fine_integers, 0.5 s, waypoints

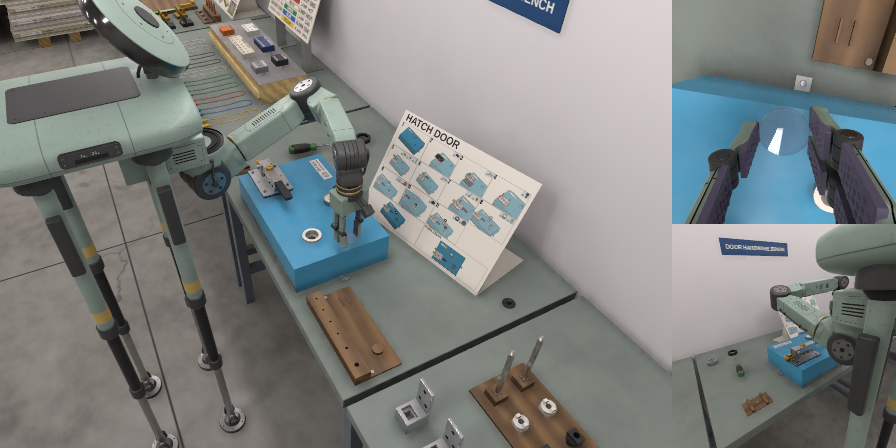R 501 -322 134, 1 0 -100, -99 -15 -1, 41. Base. Camera 31 -1176 1042, 34 66 -67, 89 -45 0
50086,-32194,13402,-23829,20398,-126,4065,0,0,0

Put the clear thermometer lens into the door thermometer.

53051,-19252,14822,-23837,20325,37,3487,-40,47,0
